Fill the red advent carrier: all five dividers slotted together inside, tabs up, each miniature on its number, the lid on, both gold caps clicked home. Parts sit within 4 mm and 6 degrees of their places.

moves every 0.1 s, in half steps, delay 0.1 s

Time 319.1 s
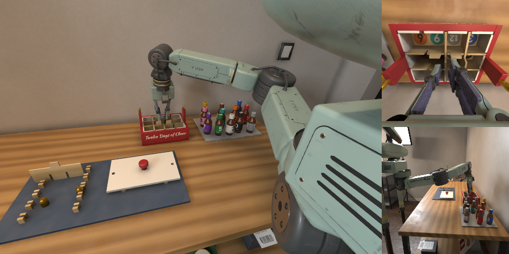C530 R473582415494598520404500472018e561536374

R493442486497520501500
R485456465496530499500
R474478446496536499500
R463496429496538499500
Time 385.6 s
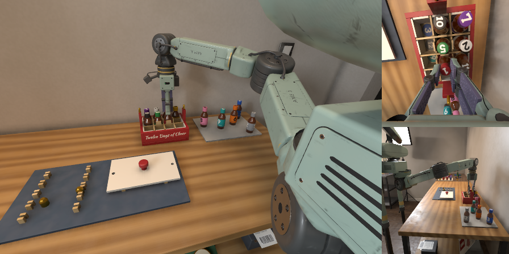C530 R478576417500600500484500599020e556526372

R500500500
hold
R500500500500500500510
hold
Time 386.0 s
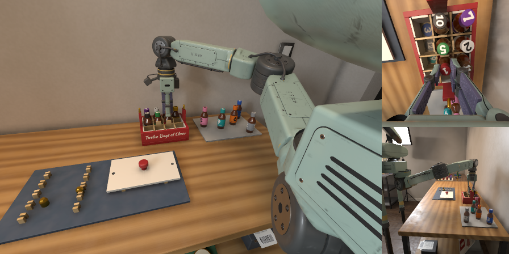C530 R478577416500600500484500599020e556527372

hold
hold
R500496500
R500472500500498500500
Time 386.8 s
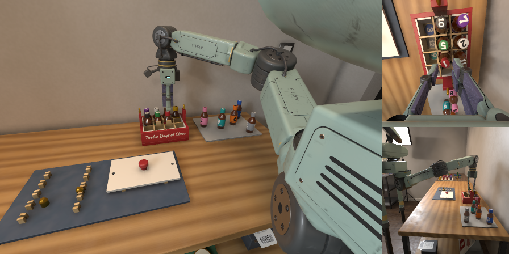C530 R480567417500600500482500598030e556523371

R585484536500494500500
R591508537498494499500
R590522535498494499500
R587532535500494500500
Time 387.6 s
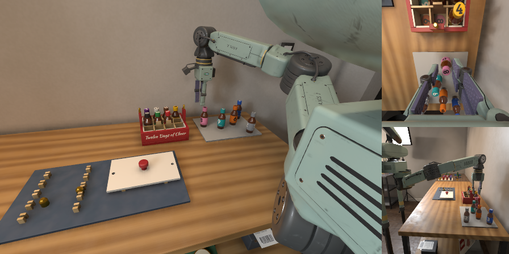C530 R515569431499600500474500597030e577526367

hold
hold
hold
hold
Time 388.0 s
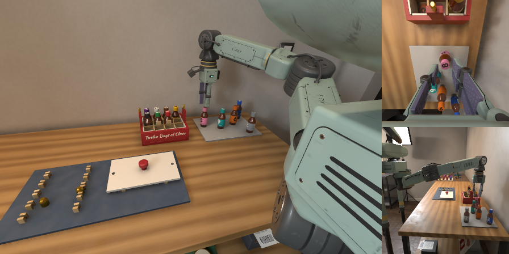C530 R519571432500600500473500596030e579527367

R500514500
R500528500
R502532501
R501528498499498502500
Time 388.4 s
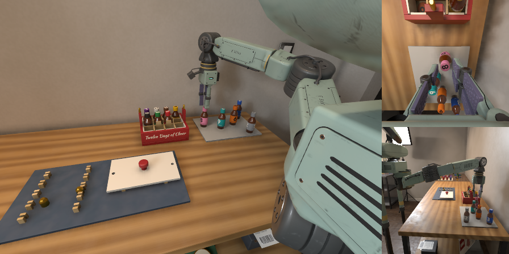C530 R519574432500600500473500596030e579528367

R501518498
R500506500500500500500
hold
hold
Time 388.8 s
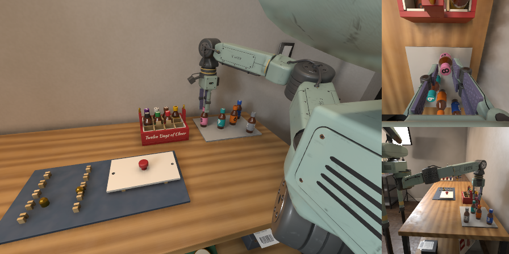C530 R519578432500600500472500596030e580530367

R502500501500500500484
hold
hold
hold
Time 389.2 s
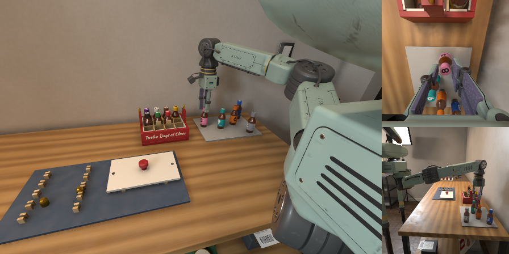C530 R519578433500600500472500596026e580530367

hold
hold
R498494499
R498466499500500500490
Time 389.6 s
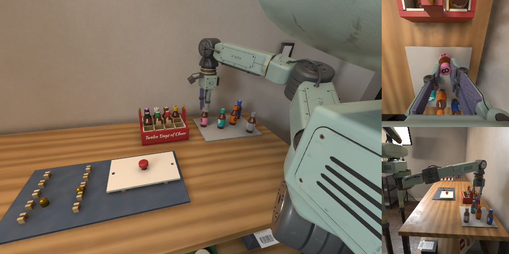C530 R519578433500600500472500596020e580530367

R500430500500498500500
R498406499500496500500
R492400497500496500500
R472406488500496500500
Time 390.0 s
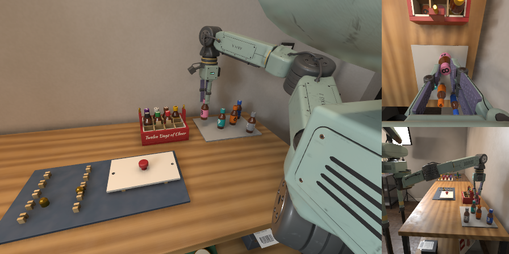C530 R519565432500600500471500596020e577525367

R450416478500496500500
R431432470501496498500
R422442466501496498500
R415448464500496500500
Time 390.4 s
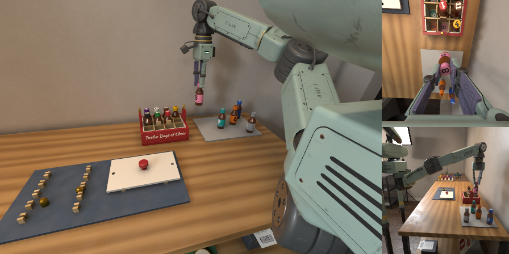C530 R509547428500600500468500595020e568516366

R417454465500494500500
R429488469500494500500
R442524475
R467552488499496502500
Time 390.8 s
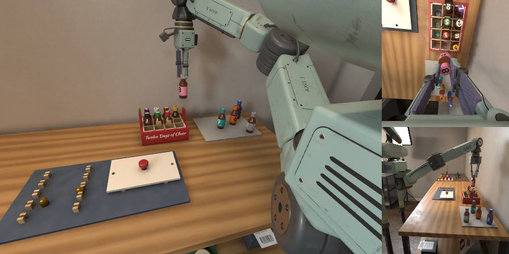C530 R493539421500600500465500594020e556512366

R491554496
R500536500
hold
R500500500
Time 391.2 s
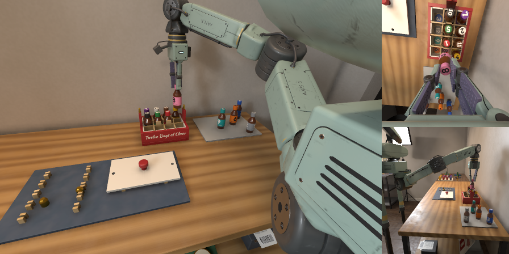C530 R488549419500600500463500593020e557516368

hold
R502502501
R502514501
R502530501
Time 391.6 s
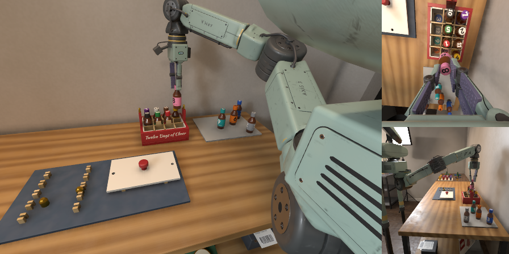C530 R488549419500600500463500593020e557516368

R502544501
R500550500
R498542499
R500530500
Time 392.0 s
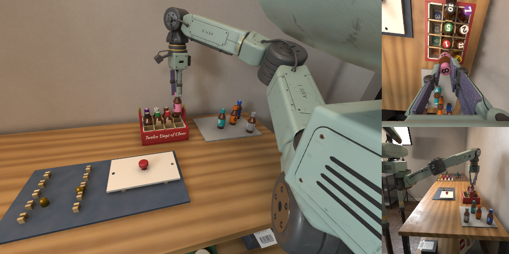C530 R488558420500600500463500593020e560520369

R502522501
R501524498
R500524500
R500528500
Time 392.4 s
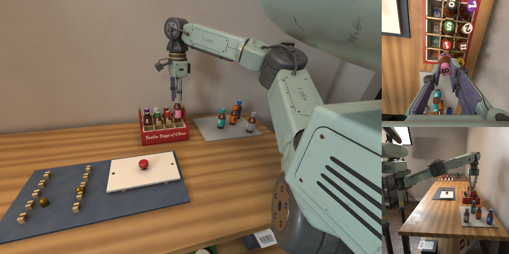C530 R488564419500600500463500593020e562523370

R500534500
R500540500
R500544500
R500540500
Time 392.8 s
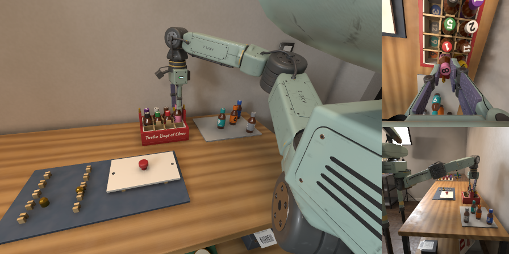C530 R488571420500600500463500593020e563526371

R500524500
hold
hold
R500500500500500500510
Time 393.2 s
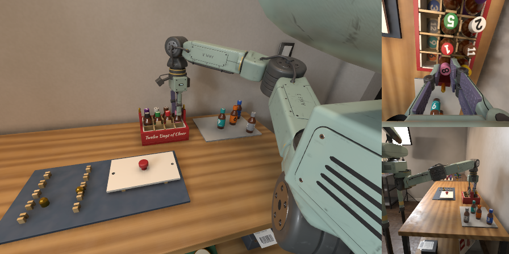C530 R488577420500600500463500593020e564528372

hold
hold
hold
R500494500
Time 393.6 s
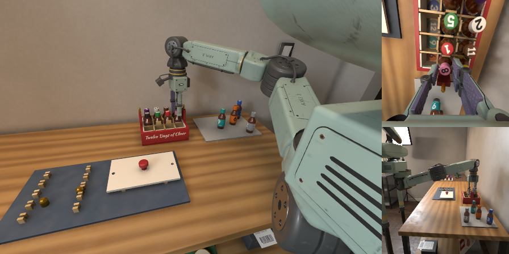C530 R488577420500600500463500593030e564528372

R500468500
R503440502
R520424509
R543426519500502500500
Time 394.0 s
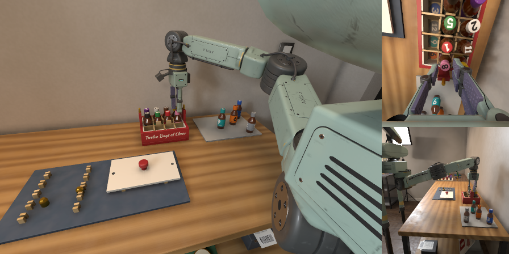C530 R489570420500600500463500593030e563526371

R570456533500504500500
R591490545500506500500
R601514551
R601518551501504498500
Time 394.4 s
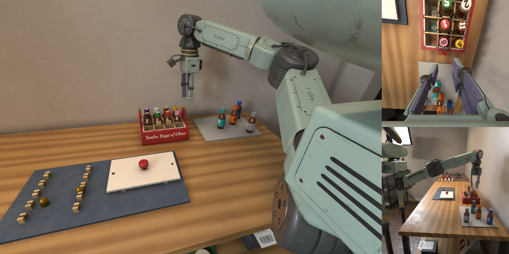C530 R502560426499600500465500594030e568522368

R602518550501504498500
R598516547500504500500
R602518550500504500500
R600518549
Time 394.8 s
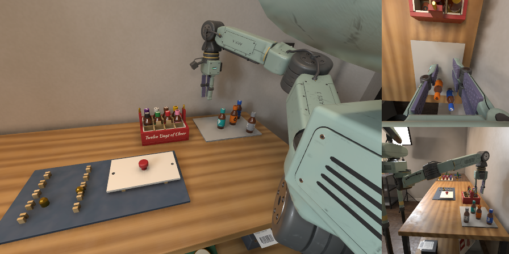C530 R523564437499600500468500595030e577525367

R598516547501502498500
R600516549501504498500
R602516550501504498500
R597516549500504500500
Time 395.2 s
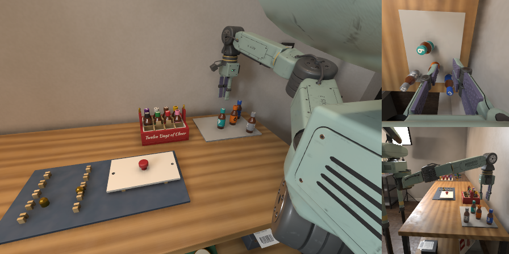C530 R545568447500600500470500595030e580528367

R583514542
R564510531501502498500
R532504517
R510500507
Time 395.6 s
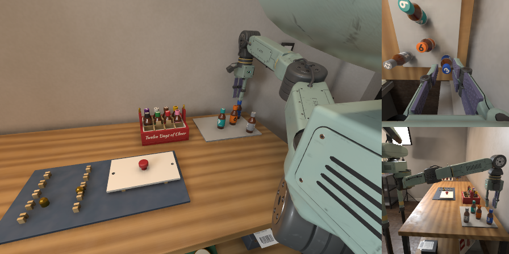C530 R563571455499600499472501596030e576531369

hold
hold
hold
hold
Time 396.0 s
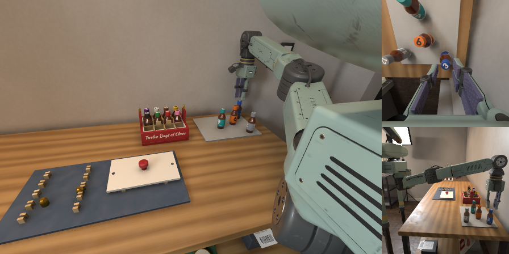C530 R564571456500600500472500596030e576531369

R499514502
R502528501
R502534501502502501500
R500530500
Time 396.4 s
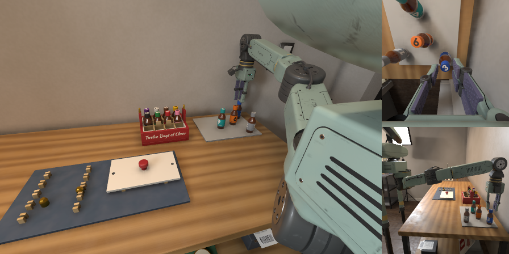C530 R564575456500600500473500596030e577532369

R500518500
hold
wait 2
R500500500500500500484
hold
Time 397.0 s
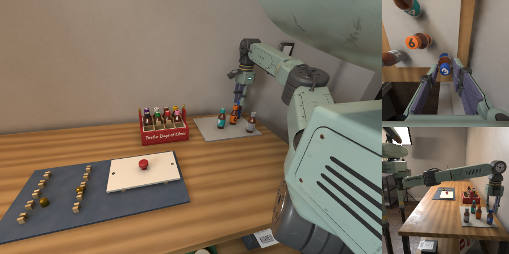C530 R564578457500600501473499596030e580534369

hold
hold
hold
hold
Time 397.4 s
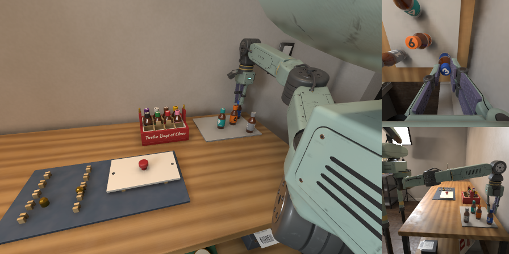C530 R564578457500600501473499596020e580534369

hold
R500500500500500500490
R498480499
R497446498
R484416492
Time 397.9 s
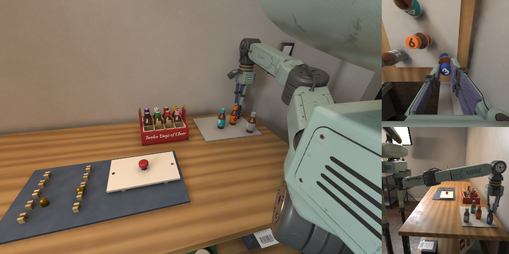C530 R564577457500600501473499596020e579534369

R463408480500502500500
R442424468
R423444457498502499500
R412460452498504499500
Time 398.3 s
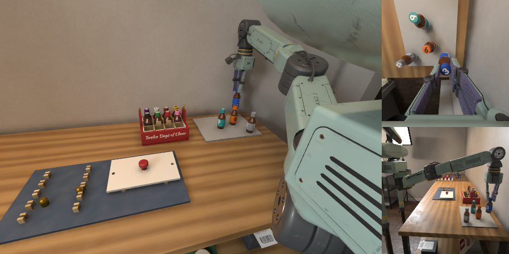C530 R557559453500600501474499597020e575525368

R408468450
R408470450499502502500
R407470449499502502500
R410470451
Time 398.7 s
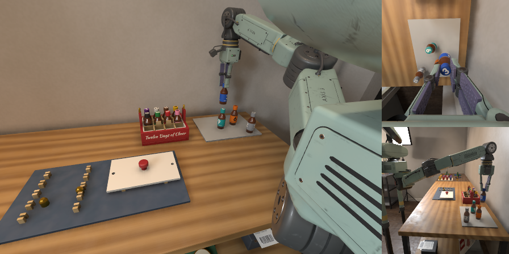C530 R538552442500600501476499597020e576520365

R406472450499502502500
R406472450
R407470449500502500500
R408470450500502500500
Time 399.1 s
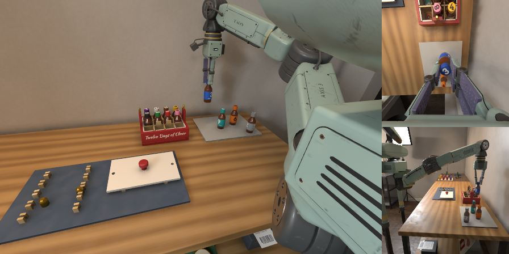C530 R518546432500600500477500597020e571516365

R408470450
R407470452499502502500
R407472452e445476496
R408472450500502500500
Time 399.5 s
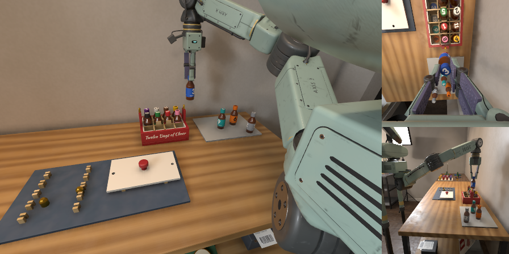C530 R499540421500600500479500598020e561512365

R408474450500502500500
R407486449500502500500
R407506452500502500500
R413530453
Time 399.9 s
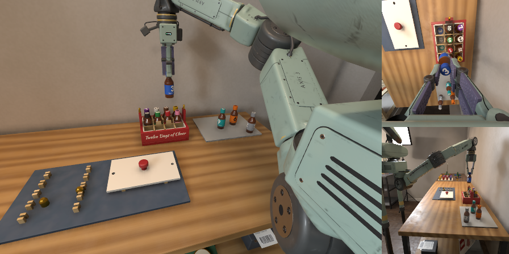C530 R479535410500600500480500598020e548508364

R421552456499502502500
R445576470499504502500
R470594484
R487594494
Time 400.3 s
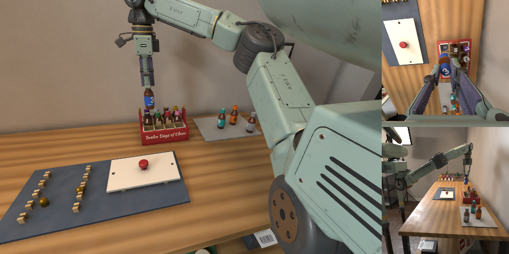C530 R462545401500600500482500598020e541511366

R497580501500502500500
R502552501
R501522498
R500504500
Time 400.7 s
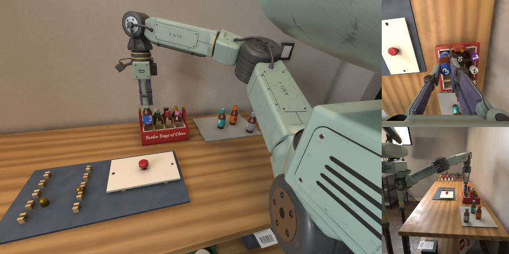C530 R461562401500600500483500599020e544518369

hold
hold
R501508498502500501500
R501518498503500502500
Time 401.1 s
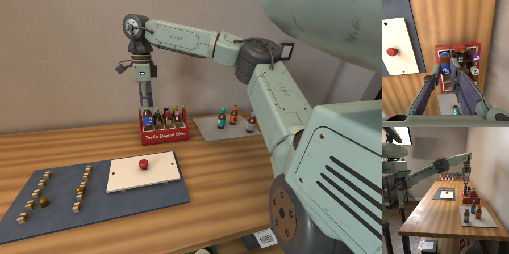C530 R461563401500600500483500599020e544518369

R502526501
R502528501
R500534500
R500538500
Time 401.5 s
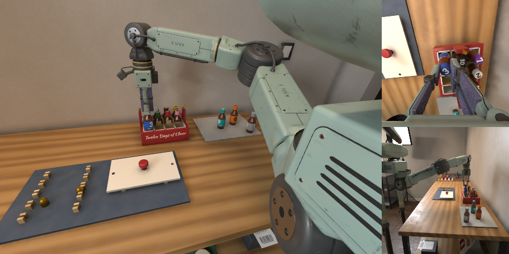C530 R461568401499600502483498599020e546520370

R500540500
R500536500
R500522500
R500508500
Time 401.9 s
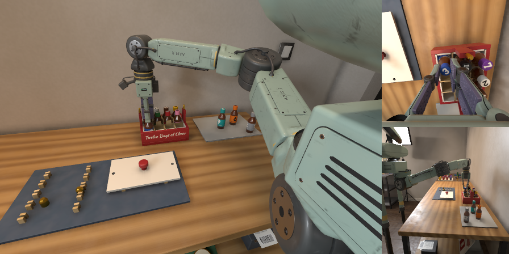C530 R461576401499600502483498599020e547524372

hold
hold
R500500500500500500510
hold
hold
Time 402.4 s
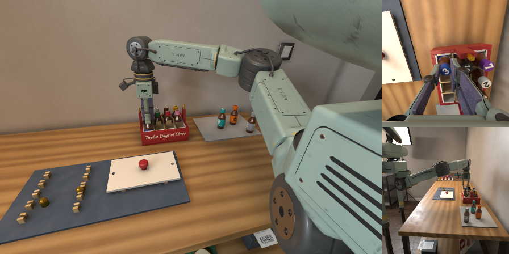C530 R461577401499600502483498599022e547524372

hold
R500484500
R500454500
R519442503
